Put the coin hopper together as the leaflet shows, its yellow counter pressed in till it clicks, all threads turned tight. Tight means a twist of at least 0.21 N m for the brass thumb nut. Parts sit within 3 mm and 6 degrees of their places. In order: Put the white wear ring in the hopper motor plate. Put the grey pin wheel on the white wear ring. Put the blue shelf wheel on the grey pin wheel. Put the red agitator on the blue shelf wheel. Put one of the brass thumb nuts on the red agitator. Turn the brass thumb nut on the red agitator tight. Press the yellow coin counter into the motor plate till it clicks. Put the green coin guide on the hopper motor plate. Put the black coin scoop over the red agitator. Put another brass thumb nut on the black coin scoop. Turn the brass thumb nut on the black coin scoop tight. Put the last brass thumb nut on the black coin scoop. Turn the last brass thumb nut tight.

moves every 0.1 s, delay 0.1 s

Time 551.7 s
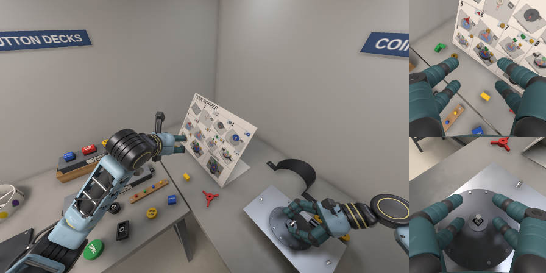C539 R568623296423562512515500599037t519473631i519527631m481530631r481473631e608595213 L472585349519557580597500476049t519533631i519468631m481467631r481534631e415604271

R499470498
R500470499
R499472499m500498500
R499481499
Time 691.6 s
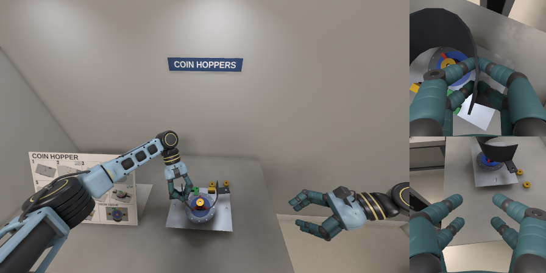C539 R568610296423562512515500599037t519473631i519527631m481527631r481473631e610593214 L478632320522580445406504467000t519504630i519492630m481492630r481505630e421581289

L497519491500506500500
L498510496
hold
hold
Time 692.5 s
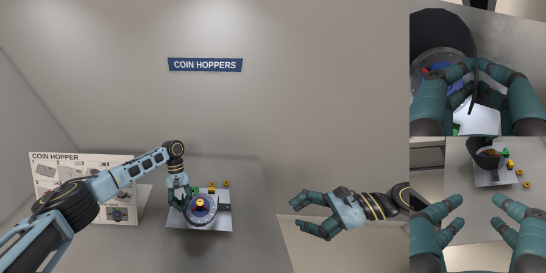C539 R568610296422562512515500599037t519473631i519527631m481527631r481473631e610593215 L478639316515580442402504480000t519504630i519492630m481493630r481505630e422584289

L497506499
L499506499
L500505500500499499500
L500504500500498500500
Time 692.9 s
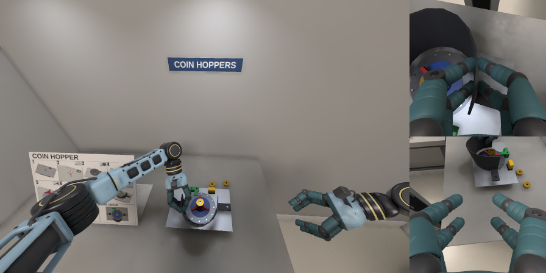C539 R568610296423562512515500599037t519473631i519527631m481527631r481473631e610593214 L477641316519579441402508480000t519504630i519492630m481493630r481505630e422585288

L499503499500499500500
L498502498500502500500
hold
L499501499500501500500
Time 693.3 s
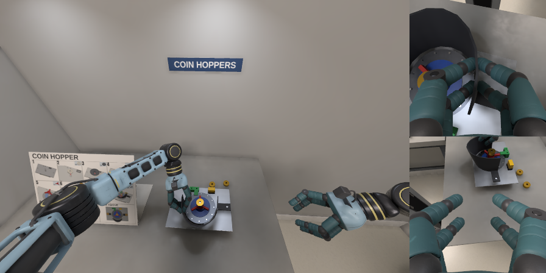C539 R568610296422562512515500599037t519473631i519527631m481527631r481473631e610593214 L477643316519579441403508479000t519504630i519492630m481493630r481505630e422586288

L500502499500499500500
L500504499
L499506498
L499507498
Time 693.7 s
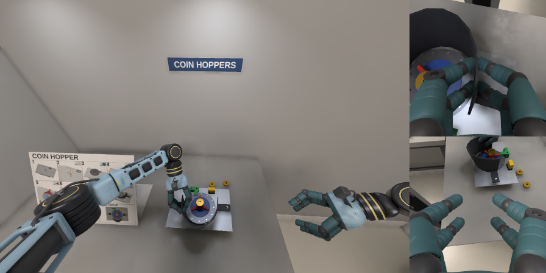C539 R568610296422562512515500599037t519473631i519527631m481527631r481473631e610593214 L477643316519579441402507479000t519504630i519492630m481493630r481505630e423586288

L499507499500500501500
L500504499t499465471i500548447m500546444r500454446
L499499499500500500500
hold
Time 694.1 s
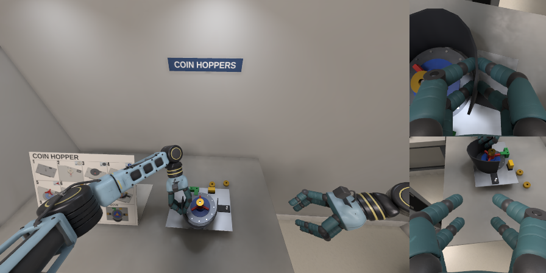C539 R568610296422562512515500599037t519473631i519527631m481527631r481473631e610593215 L477645317518579441402507479000t519504630i519492630m481493630r481505630e424587288

hold
hold
hold
hold
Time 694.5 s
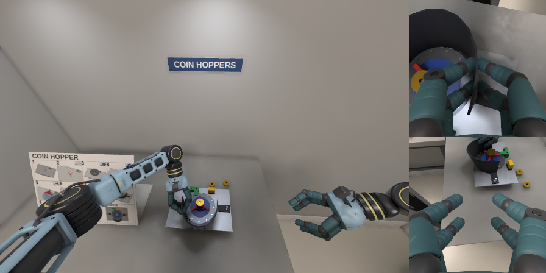C539 R568610296422562512515500599037t519473631i519527631m481527631r481473631e610593215 L477645316518579441402507479000t518504630i519492630m481493630r481505630e423587287

Lt500468475i500546454m500545451r500456453
L500500499t500484491i500526484m500527483r500475483
Lt500501500i500499500m500499500r500501500
Lt500503500i500497500m500497500r500503500
Lt500504500i500496500m500496500r500504500
Lt500510500i500492500m500491500r500510500
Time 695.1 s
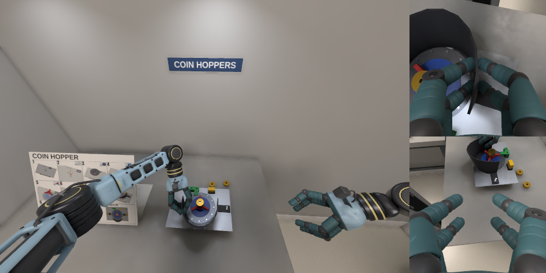C539 R568610296422562512515500599037t519473631i519527631m481527631r481473631e610593215 L477645317518579441402507479001t518507630i519490631m481490631r481507631e424587288

Lt500510500i500491500m500491500r500511500
Li500495500m500495500r500508500
Rt500499500i500501500m500501500 Lt500503500m500499500r500503500
R494503504500498498500 L499491497
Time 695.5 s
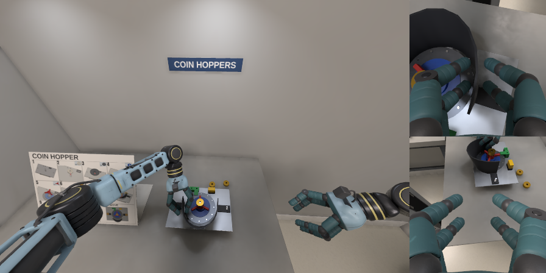C539 R568610296422562512515500599037t519473631i519527631m481527631r481473631e610593214 L477645316518578441402507479018t518517630i519482631m481482631r481517631e424587288

R487508513500494496500 L499479496i500501500
R477514524500489493500 L497464494
R470519532500484490500 L495454494e482483502
R470520532500484489500 L491456494500497500500e478479501
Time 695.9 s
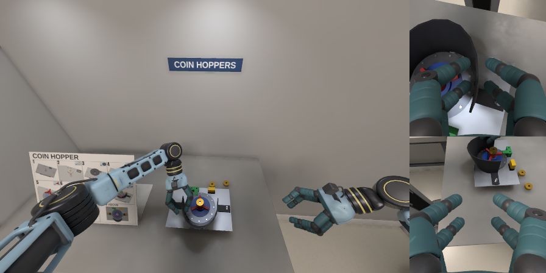C539 R564613300424565507509500600039t519472631i519528631m481528631r481473631e614591221 L477639316518579441402507479018t518517630i519483631m481483631r481517631e421585288

R476517526501486490500 L487467495499492500500e476482498
R481513520501488491500 L483477496498488500500
R483511516502489492500e510464546 L481481496497486499500
R485510516502490493500e502477544 L481483497497485499500
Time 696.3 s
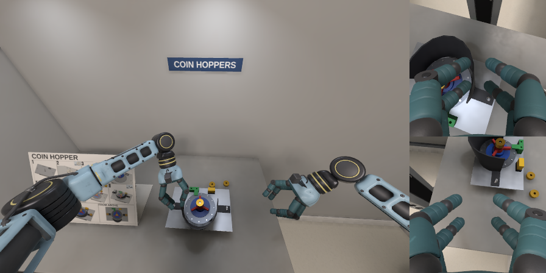C539 R555619309432573493490500600039t519472631i519528631m481528631r481473631e622580242 L474627314522579443404507472018t518517630i519483631m481483631r481517631e412579286

R484513520502488491500e488513543 L478485498497481499500
R478517527503483488500 L472487499496475499500
R469520532505477485500 L465488500495470499500
R461522538508472483500 L460490500495465498500
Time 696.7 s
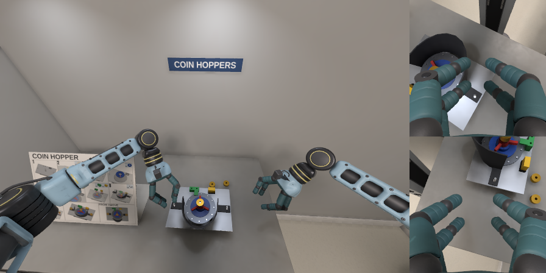C539 R550625316441579485476501597039t519472631i519528631m481528631r481473631e620581257 L467622314535577447413506451018t518517630i519483631m481483631r481517631e402578281

R457524541510470481500 L457491500495461497500
R456525542512468481500 L457492499496459496500
R456526542514468482500 L458493499496459496500
R458526541515468484500 L460493498496459495500
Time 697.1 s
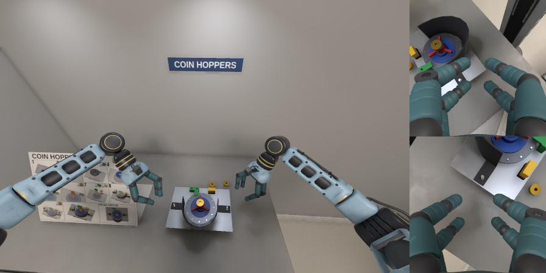C539 R538634329465591476445500583039t519472631i519528631m481528631r481473631e600594279 L454619314558573464443505418018t518517630i519483631m481483631r481517631e387577266

R459527541516469486500 L462493498497459495500
R460528541516471488500 L463492499498458495500
R461528540516473490500 L463492499498458494500
R464527538515476492500 L463492499499459494500
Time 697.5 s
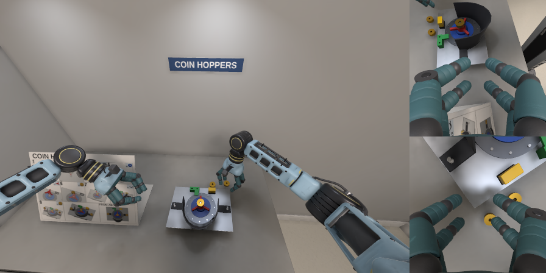C539 R525643344489598483418501558039t519472631i519528631m481528631r481473631e580594294 L441616315573568494489503401018t518517630i519483631m481483631r481517631e376572246

R468525533514480495500 L462493498500459494500
R476525526510486497500 L461492499501459495500
R483523517507491499500 L460492499501458495500
R491516509505495500500 L459492499502459495500e505465459
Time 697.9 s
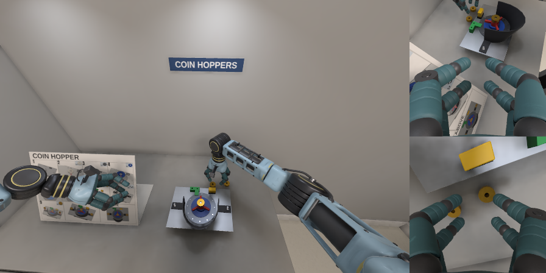C539 R514652357500600496407501536039t519472631i519528631m481528631r481473631e563591300 L428614316571563530537502407018t518517630i519483631m481483631r481517631e373559227

L458492499502461495500e507472463
L461492500502467496500e507479471
L467493500502475497500
R501501499500500500500 L479496500502485499500
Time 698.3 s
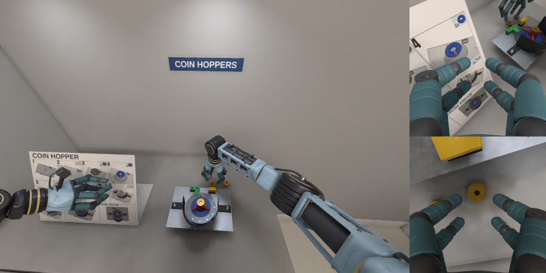C539 R511656360500600500405500531039t519472631i519528631m481528631r481473631e559591300 L413611317554559561575500434018t518517630i519483631m481483631r481517631e374548214

L490497500501493500500
R501500499
L501499499
L502499498500500500500
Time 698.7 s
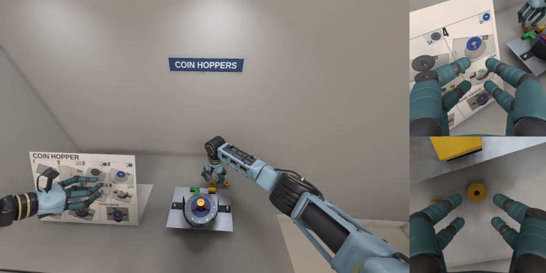C539 R511656360501600500405500531039t519472631i519528631m481528631r481473631e559591300 L407610318546557568583500444018t518517630i519483631m481483631r481517631e375546211

hold
L501499499
hold
hold
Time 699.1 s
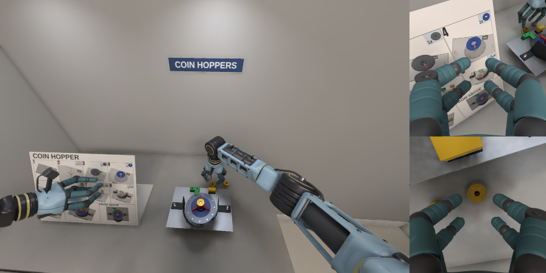C539 R511657360500600500405500531039t519472631i519528631m481528631r481473631e559591300 L407610318546557568583500444018t518517630i519483631m481483631r481517631e375546211

R502500499
R503500499
hold
hold
hold
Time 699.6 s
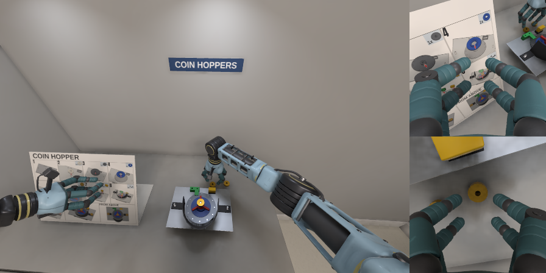C539 R512657360500600500405500531039t519472631i519528631m481528631r481473631e559591300 L407610318546557568583500444018t518517630i519483631m481483631r481517631e375546211

R501500499
R501506500
R501513501500500501500
R501516500
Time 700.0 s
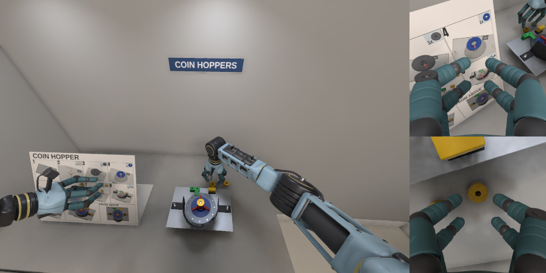C539 R512658360500600500405500531039t519472631i519528631m481528631r481473631e559591300 L407610318546557568583500444018t518517630i519483631m481483631r481517631e375546211

R501514500
R501510499
R501506499t500505500i500494500m500495500r500505500
Rt500511500i500488500m500488500r500511500
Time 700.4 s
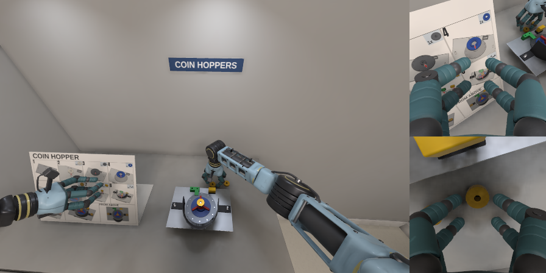C539 R512663360500600500405500531039t519472631i519528631m481528631r481473631e557592299 L407610318546557568583500444018t518517630i519483631m481483631r481517631e375546211

R501501499t500511500i500488500
R501501499t500501500i500497500m500497500r500502500
Rt500503498i500492497m500495498r500506498
Rt500508497i500486494m500490496r500510496
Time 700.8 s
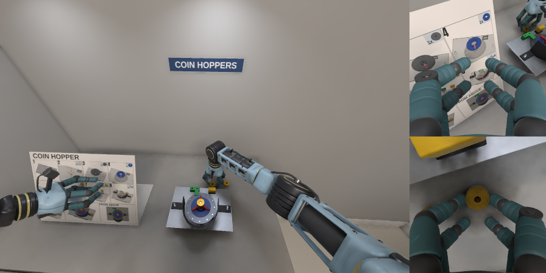C539 R512663360500600500405500531026t519479631i519521632m481518631r481481631e556593299 L407610318546557568583500444018t518517630i519483631m481483631r481517631e375546211

Rt500510497i500484494m500487495r500513495
Rt500511497i500484494m500489496r500511496
Rt500511497
hold
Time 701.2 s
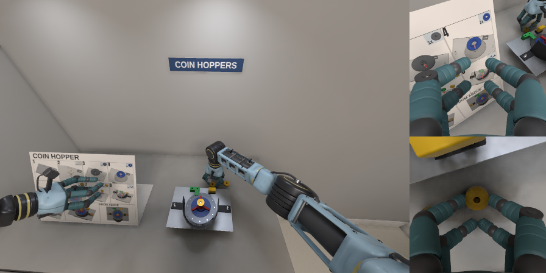C539 R512663360500600500405500531023t519480630i519519631m481507626r481493626e556593299 L407610318546557568583500444018t518517630i519483631m481483631r481517631e375546211

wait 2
R501487499
R501474499
R501459498
R500450497500499500500
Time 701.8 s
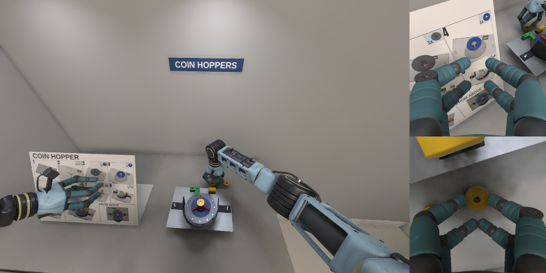C539 R512660360500600500405500532022t519480630i519519631m481507626r481493626e558592299 L407610318546557568583500444018t518517630i519483631m481483631r481517631e375546211

R493444493500494500500
R485443487499486500500
R474449480499473500500
R465458473499460500500
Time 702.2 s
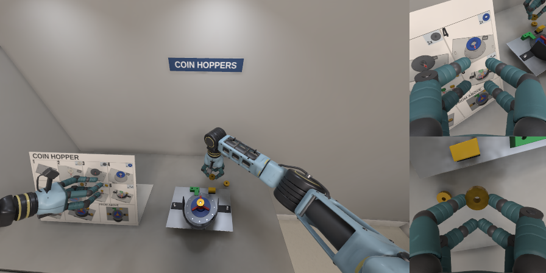C539 R509642358500600501403499525022t519480630i519519631m481507626r481493626e562588302 L407610318546557568583500444018t518517630i519483631m481483631r481517631e375546211

R458470468500451500500
R455480465500447500500
R455488465500445500500
R455494465500445500500
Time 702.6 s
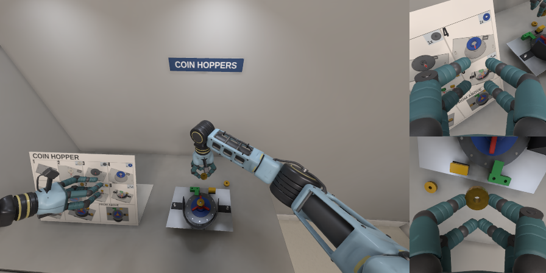C539 R496631349500600500403500474022t519480630i519519631m481507626r481493626e558585303 L407610318546557568583500444018t518517630i519483631m481483631r481517631e375546211

R455498465500445500500
R455502465499445500500
R454508465499446501500
R455515465500449501500
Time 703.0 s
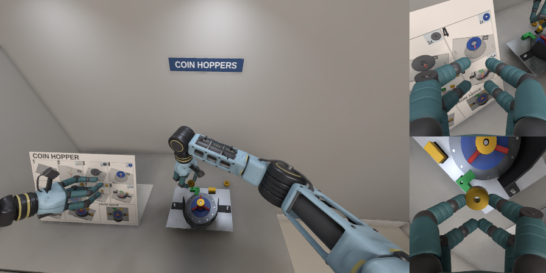C539 R480630337500600500439500421022t519480630i519519631m481507626r481493626e549583303 L408610318546557568583500444018t518517630i519483631m481483631r481517631e375546211

R461525469500459501500
R470532476500470501500
R482534485500482501500
R492531491
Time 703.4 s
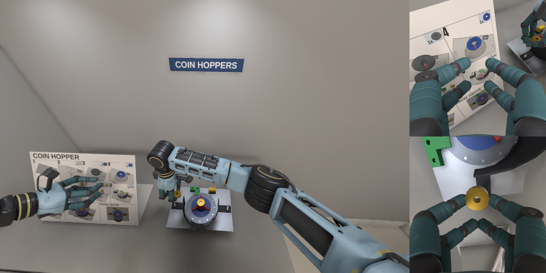C539 R466638327500600500487500401022t519480630i519519631m481507626r481493626e538584300 L408610318546557568583500444018t518517630i519483631m481483631r481517631e376546211

R498521496
hold
hold
hold
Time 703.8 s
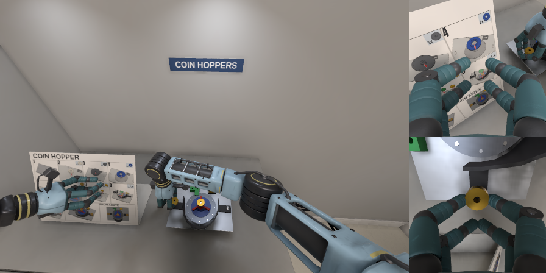C539 R464646325500600500494500400022t519480630i519519631m481507626r481493626e536587298 L408610318546557568583500444018t518517630i519483631m481483631r481517631e376546211

hold
R501500499501500499500
R500502498501500498500
R500504497501500498500
R500505497
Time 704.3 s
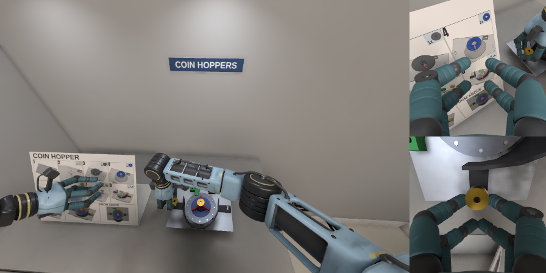C539 R463647325501600500494500400022t519480630i519519631m481507626r481493626e535587298 L408610318546557568583500444018t518517630i519483631m481483631r481517631e375546211

R500506498
R501506499
R501507499
R502506499
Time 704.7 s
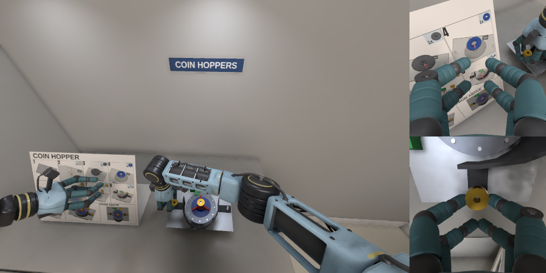C539 R463649325502600501494501400022t519480630i519519631m481507626r481493626e534587297 L408610318546557568583500444018t518517630i519483631m481483631r481517631e376546211

hold
hold
R502501499
hold
hold
R501499499
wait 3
Rt500508498i500488497r500501500
